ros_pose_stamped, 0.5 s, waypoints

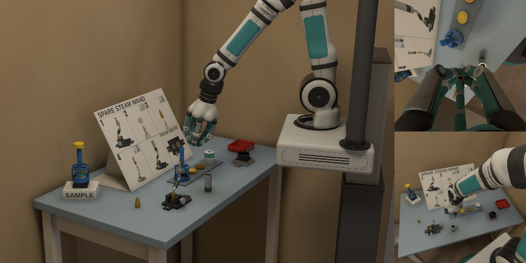R 457 31 176, 26 2 -97, -62 77 -15, 11, tips 0 -15 146, 14 -5 146, 8 11 147, -7 10 146, -12 -4 147. Base. Camera 10 1860 814, 22 -93 -31, -97 -24 1
pose: {position: {x: 0.4569, y: 0.0308, z: 0.1758}, orientation: {x: -0.337, y: 0.932, z: -0.033, w: 0.126}}
gripper: {position: 0.0110}
thumb: {thumb_x: 0.0000, thumb_y: -0.0148, thumb_z: 0.1461}
index: {index_x: 0.0144, index_y: -0.0048, index_z: 0.1462}
middle: {middle_x: 0.0077, middle_y: 0.0110, middle_z: 0.1465}
ring: {ring_x: -0.0073, ring_y: 0.0098, ring_z: 0.1464}
little: {little_x: -0.0121, little_y: -0.0040, little_z: 0.1472}
base: {forward: 0.0000, left: 0.0000, turn_left: 0.000}

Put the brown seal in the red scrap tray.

pose: {position: {x: 0.4379, y: -0.0665, z: 0.1753}, orientation: {x: -0.161, y: 0.979, z: -0.044, w: 0.118}}
gripper: {position: 0.0000}
thumb: {thumb_x: 0.0000, thumb_y: -0.0050, thumb_z: 0.1402}
index: {index_x: 0.0004, index_y: 0.0001, index_z: 0.1372}
middle: {middle_x: -0.0002, middle_y: -0.0021, middle_z: 0.1374}
ring: {ring_x: 0.0008, ring_y: -0.0025, ring_z: 0.1374}
little: {little_x: 0.0051, little_y: 0.0009, little_z: 0.1362}
base: {forward: 0.0000, left: 0.0001, turn_left: 0.000}
